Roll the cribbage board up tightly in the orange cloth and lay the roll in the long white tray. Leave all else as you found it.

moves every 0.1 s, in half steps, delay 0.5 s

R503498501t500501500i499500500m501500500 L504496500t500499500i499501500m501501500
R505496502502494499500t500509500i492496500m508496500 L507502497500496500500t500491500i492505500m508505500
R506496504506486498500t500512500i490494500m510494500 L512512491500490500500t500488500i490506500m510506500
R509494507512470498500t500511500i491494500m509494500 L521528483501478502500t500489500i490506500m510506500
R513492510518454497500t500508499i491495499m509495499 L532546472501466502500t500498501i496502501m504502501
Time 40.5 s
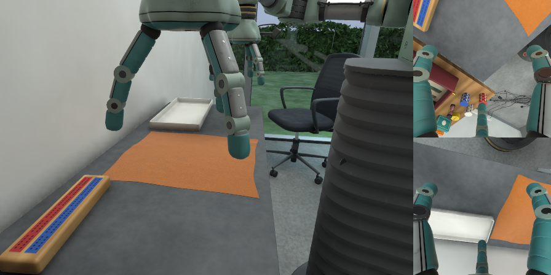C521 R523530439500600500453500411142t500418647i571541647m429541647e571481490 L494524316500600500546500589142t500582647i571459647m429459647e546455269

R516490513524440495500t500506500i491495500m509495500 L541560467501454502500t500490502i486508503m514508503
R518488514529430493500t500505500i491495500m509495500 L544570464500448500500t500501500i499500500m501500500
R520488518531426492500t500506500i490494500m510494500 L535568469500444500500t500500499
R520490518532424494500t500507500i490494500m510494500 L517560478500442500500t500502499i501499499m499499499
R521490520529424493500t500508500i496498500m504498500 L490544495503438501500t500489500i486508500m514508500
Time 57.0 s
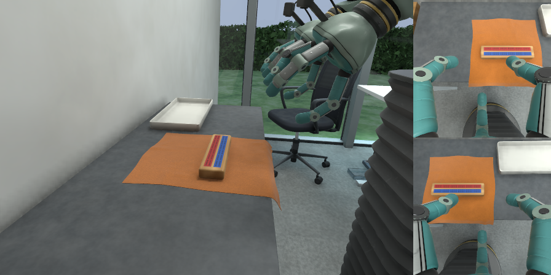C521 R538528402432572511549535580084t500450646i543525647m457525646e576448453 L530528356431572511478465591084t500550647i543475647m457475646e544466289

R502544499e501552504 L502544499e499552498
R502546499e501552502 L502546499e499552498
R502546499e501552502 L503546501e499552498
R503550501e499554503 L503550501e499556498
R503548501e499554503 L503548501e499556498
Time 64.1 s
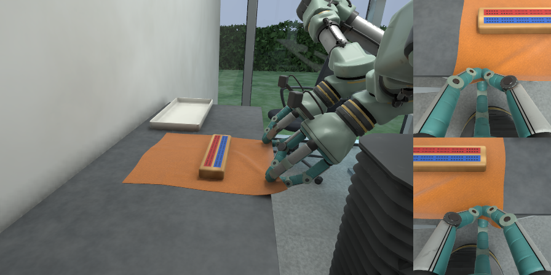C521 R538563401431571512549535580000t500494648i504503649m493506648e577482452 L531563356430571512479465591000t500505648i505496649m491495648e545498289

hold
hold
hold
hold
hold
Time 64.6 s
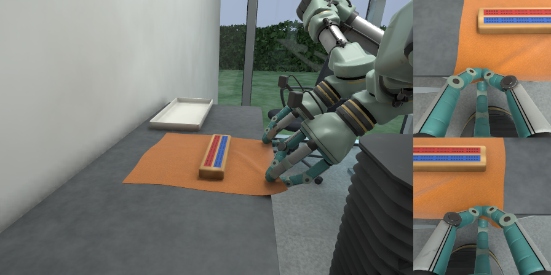C521 R538563401431571511549535580000t500494648i504503649m493506648e577482452 L531563356430571512479465591000t500505648i506496649m491495648e545498289

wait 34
R500492500 L500492500
R496486501499500498500 L496486501499500498500
R490474502499500496500 L490474502499500496500
R484466502498500494500 L484464502498500494500
R476458505498500490500 L476456505498500490500
R468454506498500488500 L468454506499500487500
R458454508496500484500 L456454508498500484500
R448456509497500480500 L447456508497500480500
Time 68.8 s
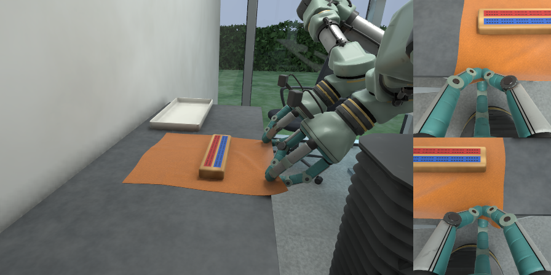C521 R538562401431572511549535580000t500494648i504503649m493506648e578481454 L530562356431571511479465591000t500505649i505496649m491495648e545497288

R438462511495500476500 L437462509495500476500
R432470512496500474500 L432470512496500474500
R427480511495500472500 L428480513495500472500
R427490511495500472500 L428490513495500472500
R428502513494500472500 L427502511495500472500
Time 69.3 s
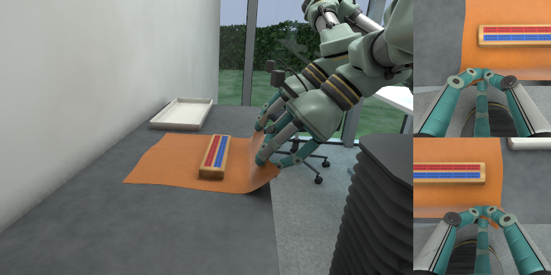C521 R531553403438578510552531579000t500494648i504503649m493506648e583479459 L523553357438578510476469592000t500505649i505496649m491494648e548495284

R432514512494500472500 L431514510495500472500
R436520512494498474500 L435522510496500474500
R442526510497498475500 L443524509497500475500
R454526509498500479500 L453526507497500480500
R464526506497500482500 L464526506498500484500
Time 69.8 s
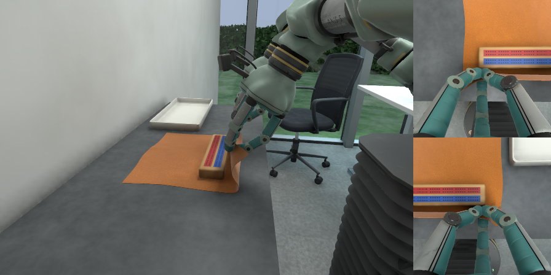C521 R515549405456589508558522578000t500494648i504503649m493506648e579482457 L508549360456589507470478593000t500505648i505496649m491494648e546496288

R474520504498500488500 L474520504498500488500
R484514502499500492500 L484514502499500492500
R492506501 L492504501
hold
R503498501500500500500 L502498499
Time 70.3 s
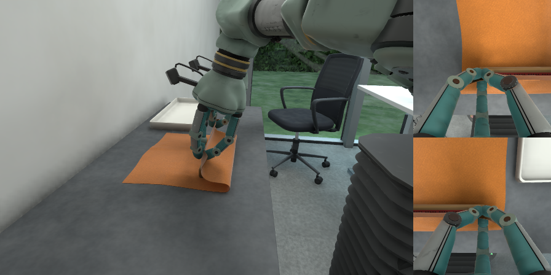C521 R502555407474597504561513578000t500494648i504503649m493506648e571490449 L495555362475597504466487593000t500505648i505496649m491494648e543500298

hold
hold
hold
hold
hold
